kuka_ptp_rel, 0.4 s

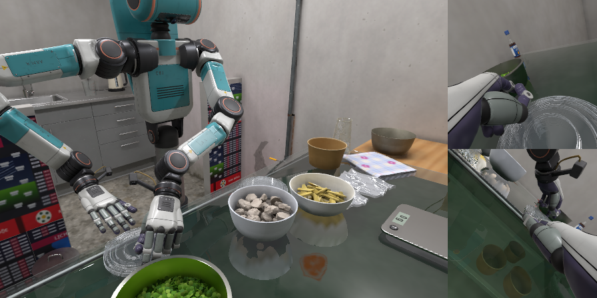R joints 34 90 -103 126 -56 -45 128, 283 -343 878, 31 4 -95, 94 12 31, 26, tips 55 104 74, 27 140 92, 4 150 97, -17 142 93, -40 120 81. L joints 55 -16 -87 56 9 -36 76, 506 -353 932, 13 -41 -90, -84 43 -32, 0, tips 39 -76 87, 21 -104 119, 4 -73 126, -8 -31 79, -18 -32 71. Torso joints 521. Camera 945 -529 1351, -69 62 -36, 67 74 -1

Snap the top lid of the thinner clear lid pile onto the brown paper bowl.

R: PTP_REL {A1 0.35, A2 0.37, A3 0.48, A4 0.53, A5 0.93, A6 0.52, A7 -0.80}
L: PTP_REL {A1 0.18, A2 0.41, A3 0.19, A4 1.06, A5 0.15, A6 -0.72, A7 -0.10}
